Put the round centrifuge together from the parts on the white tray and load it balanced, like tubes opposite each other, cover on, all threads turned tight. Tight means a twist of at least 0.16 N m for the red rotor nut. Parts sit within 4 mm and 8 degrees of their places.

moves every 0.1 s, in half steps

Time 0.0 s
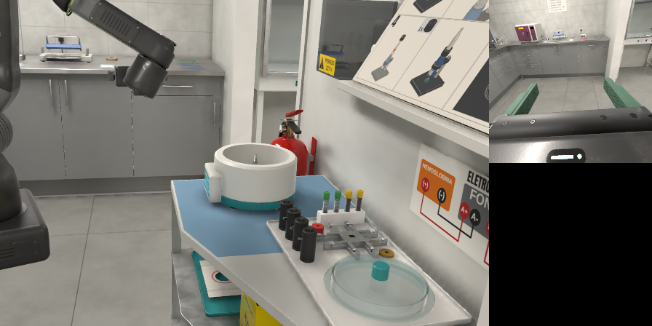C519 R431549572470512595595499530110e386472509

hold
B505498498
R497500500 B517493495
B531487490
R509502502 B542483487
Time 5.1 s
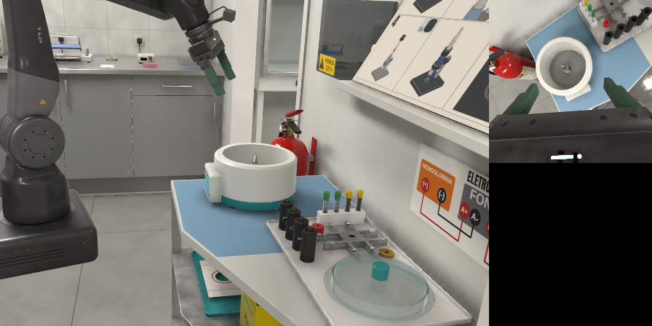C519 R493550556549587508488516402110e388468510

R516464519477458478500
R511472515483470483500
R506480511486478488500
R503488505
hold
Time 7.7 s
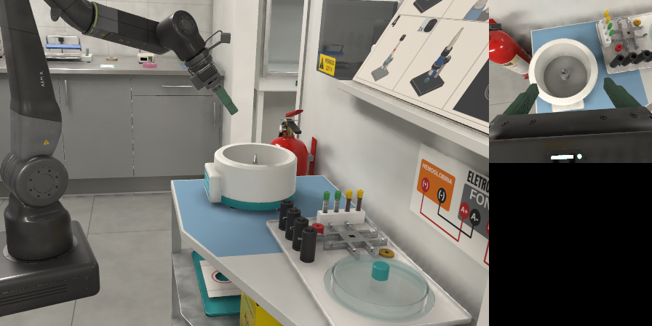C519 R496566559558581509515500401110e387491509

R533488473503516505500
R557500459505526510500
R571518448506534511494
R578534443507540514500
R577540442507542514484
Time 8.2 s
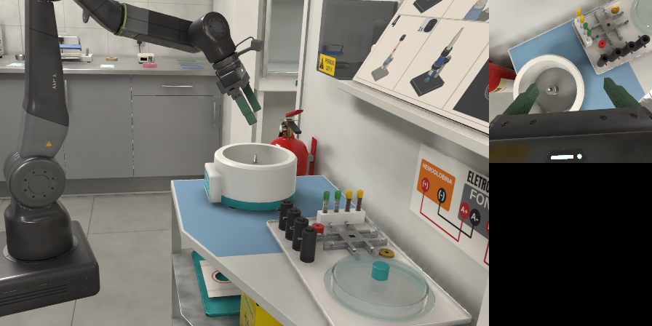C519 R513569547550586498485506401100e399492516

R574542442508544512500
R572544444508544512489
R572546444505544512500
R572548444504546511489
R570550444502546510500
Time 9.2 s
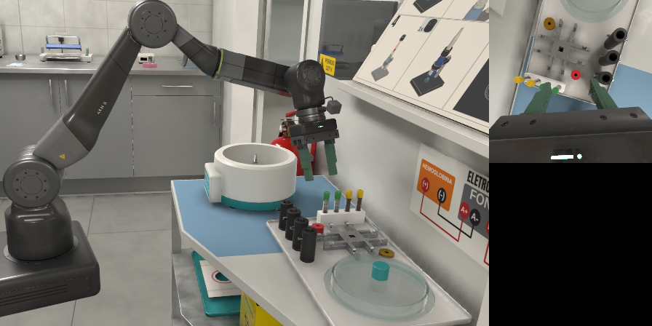C519 R552597516521594472416503446064e450513526

R564558450494538500500
R563560451494536500500
R559564453494532500500
R552566458493526499500
R533560473494518498500
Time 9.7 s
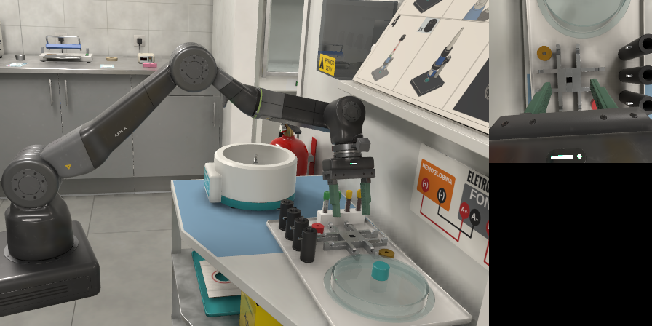C519 R569615504510592462404499473064e472535525

R515546489497510497500
R503524497
hold
hold
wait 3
R496496502
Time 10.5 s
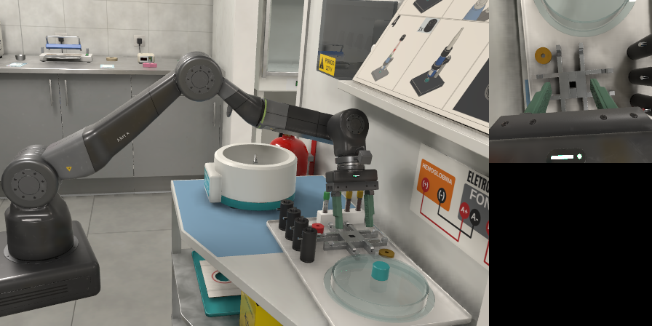C519 R570620503510592461403500476064e476540525

hold
R496496502
hold
hold
R495516496
R494532492
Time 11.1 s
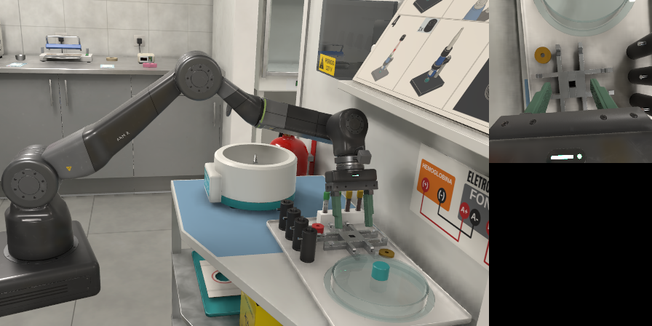C519 R570620503510592461403500476064e476540525

R494536495
R497530500
R499516502
hold
hold
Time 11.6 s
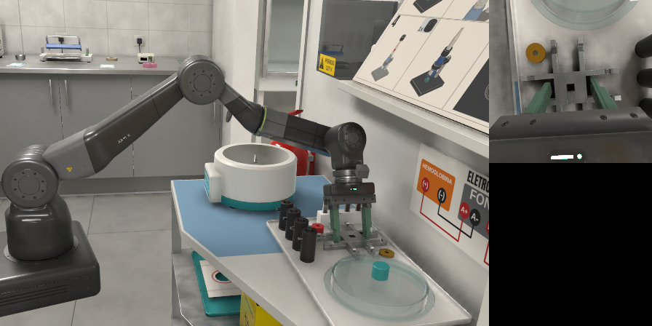C519 R569628502510592461403500476064e477542525

R497498500500500500473
hold
hold
hold
hold
hold
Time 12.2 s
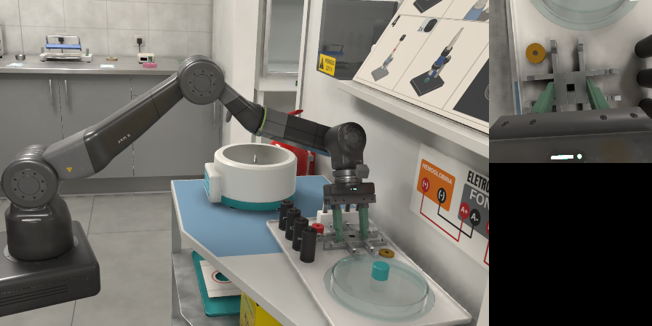C519 R569628502509592461403500476050e477542525

R497478500
R497458500
R499446502
R497446503
R497446503
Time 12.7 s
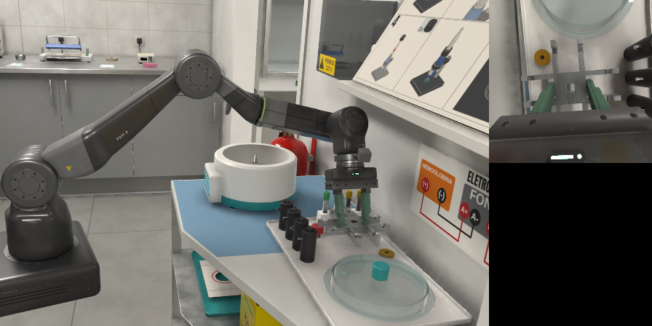C519 R569618502509592461403500476050e475539524

R494446500
R480446496500496500500
R463448497500488500500
R452442522498476499500
R447440552500466500500
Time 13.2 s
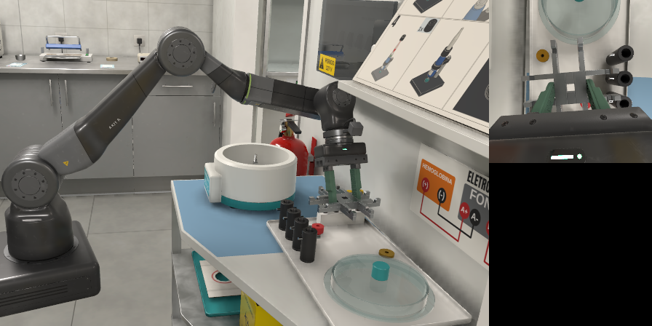C519 R561603505515592463407500463050e466527524

R446446572499458502500
R445456579499454502500
R444464584500452500500
R442466585502448501500
R441472587502446501500
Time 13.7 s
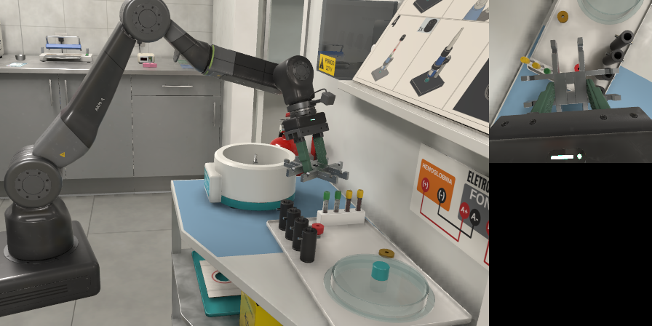C519 R547593527529592473433499426050e446511529

R441476587502446501500
R440478588500444500500
R438480587500444500500
R434484586502444501500
R433486584502444501500
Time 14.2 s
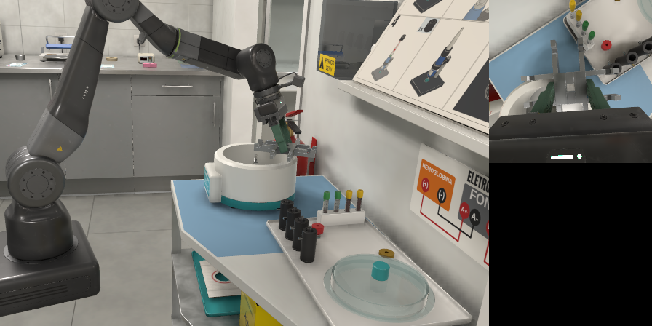C519 R530588551539592491480499402050e428501530

R431492583502446501500
R431498580502450501500
R440510570502458501500
R451520553502468501500
R471530528502482501500
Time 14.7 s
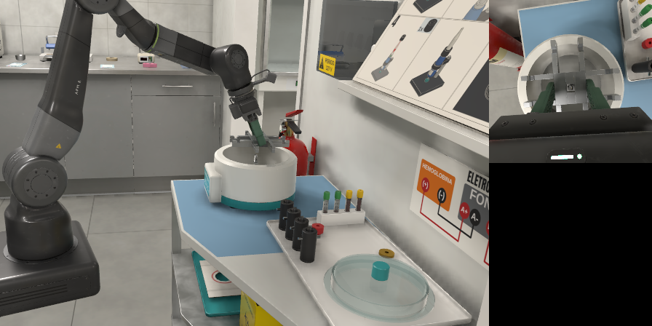C519 R515591570539592507519500402050e417497530

R488532511500492500500
R497522500
hold
R497498497501500498500
hold
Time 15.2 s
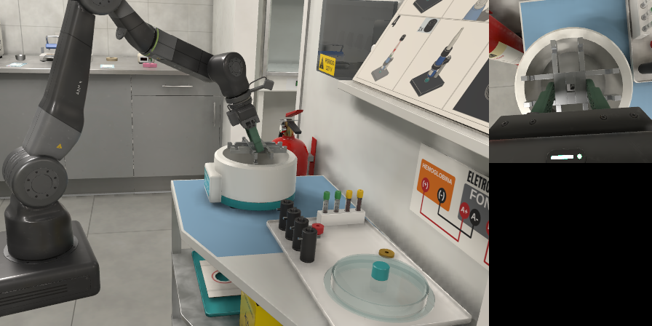C519 R514595570539592508521500402050e418498532

R498496499
hold
hold
R498498496
hold
hold
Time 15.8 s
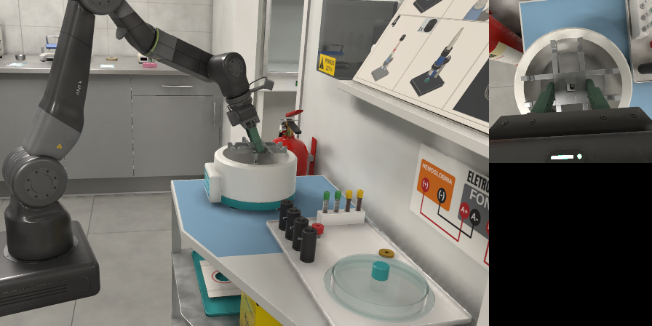C519 R514595570539592508521500402050e418498531

hold
R497498497
R498504496
R497506495
R495508496
R495506496
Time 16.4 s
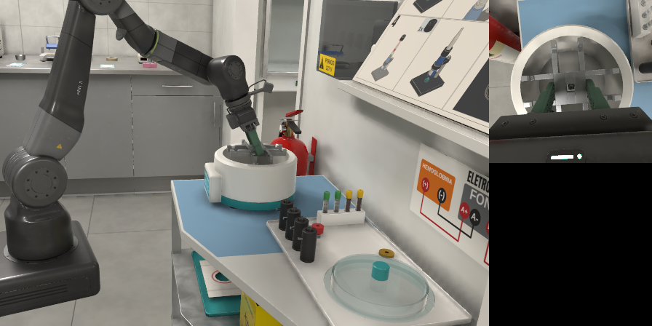C519 R514597569539592508521500402050e418498532

R497508497
R497510497
R497510497
R498508499
R498506499
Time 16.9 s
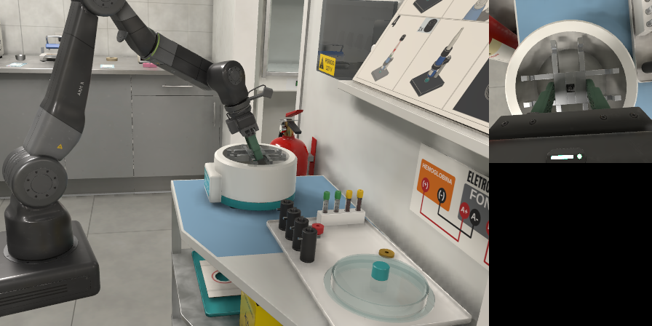C519 R514601569539592508521500402050e419499532

R497506500
R497508500
R498508499
R498508499
R497508497
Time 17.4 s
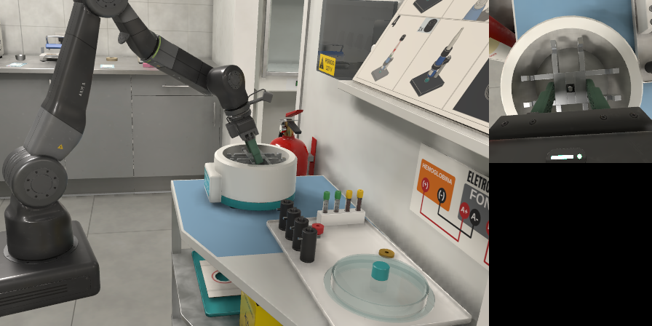C519 R514603569539592508521500402050e421499533

R497510497
R498510499
R498508499
R498508499
R498508499
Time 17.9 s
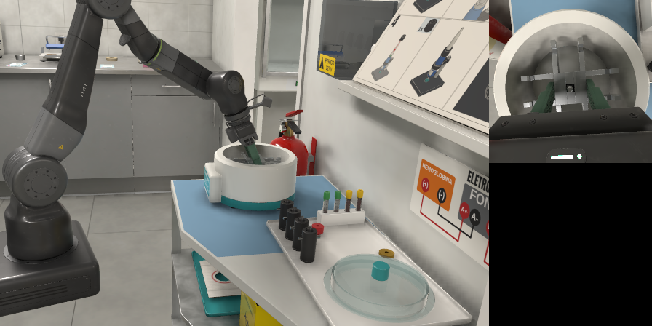C519 R514607569539592508521500402050e422500534

R498508499
hold
hold
R498502499499500502510
R498500499499500502508
hold
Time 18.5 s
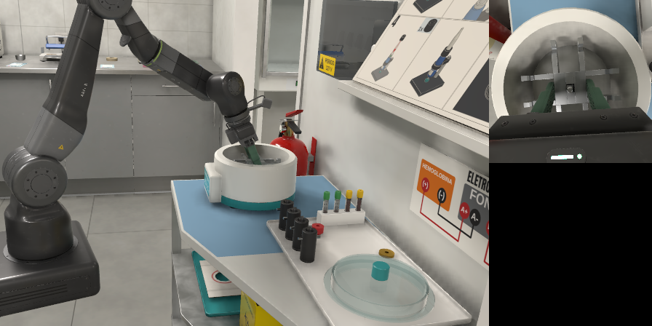C519 R514607569539592508521500402051e422500535

hold
hold
hold
hold
R498472499
R498446499
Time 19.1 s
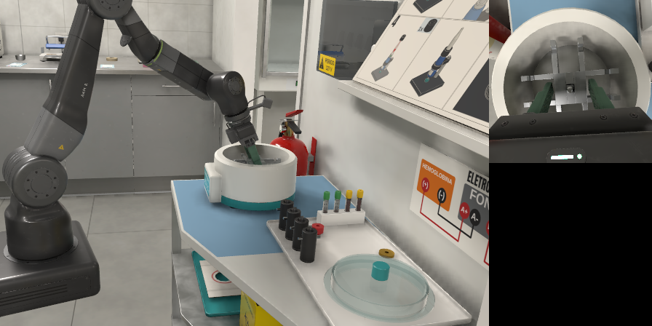C519 R514606569539592508521499402058e422500534

R502436491501502498500
R513446482500504500500
R537462460500508500500
R558480439500514497500
R571496424500516497500
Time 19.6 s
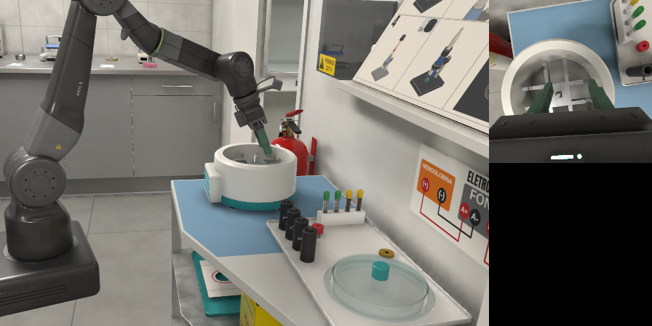C519 R522594561540591506515499401058e421498530

R573502418500516497497
R575508416500516497500
R575510419498516496494
R574516421498514496500
R574518421500512494496
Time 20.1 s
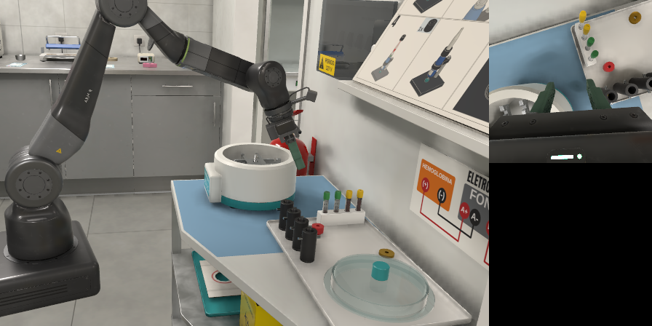C519 R540596541542591500502499400052e435504526

R572518420500512494500
R572520420498512493500
R574522421498510493500
R572524422500508494500
R571528424500508494500
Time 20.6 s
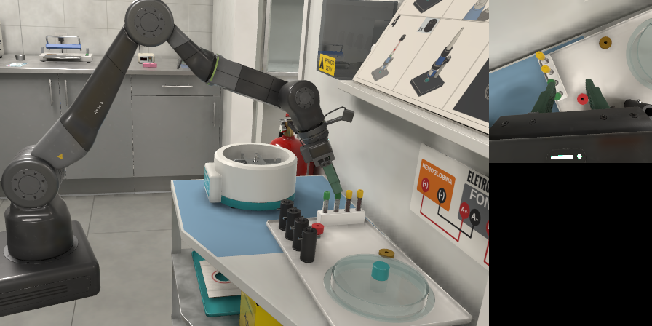C519 R563603517546589495491499400049e451513521

R571530424500508494500
R571532424500508494500
R568536427500508494500
R564542431500508494500
R556548438500506494500
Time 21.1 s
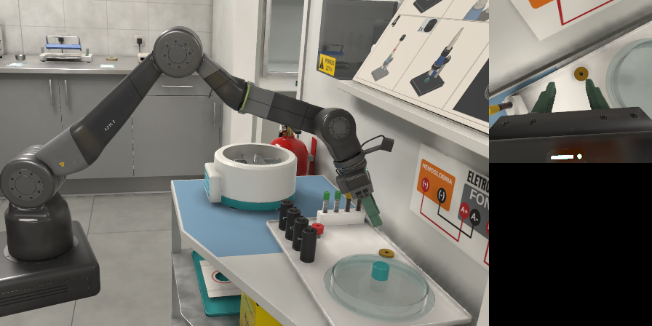C519 R582613496549587491483499401049e468528513

R537550458501504496500
R517542480
R504522495
R500506500
hold
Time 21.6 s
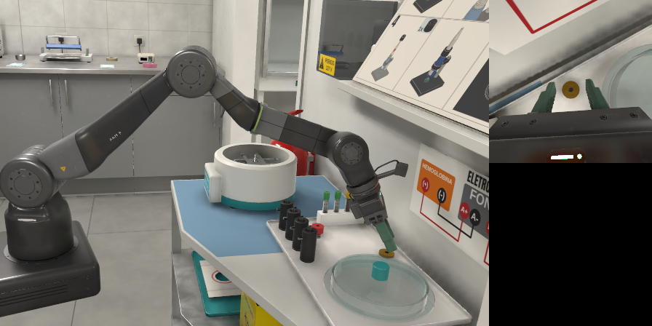C519 R588622490550586491481500402049e474536510

hold
hold
hold
R496496502
R496496505
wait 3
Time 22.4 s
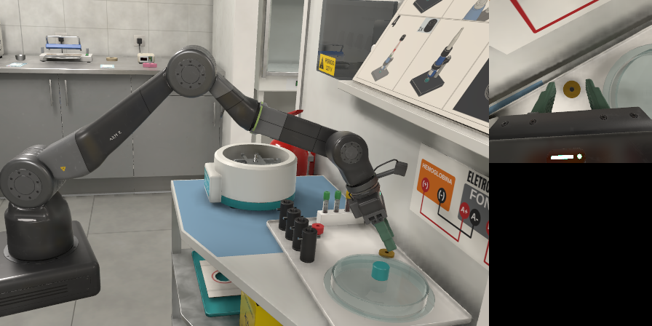C519 R588622491550586491481500402049e474536511

R497512500
R497524500
R497526500
R497518500
R497510500
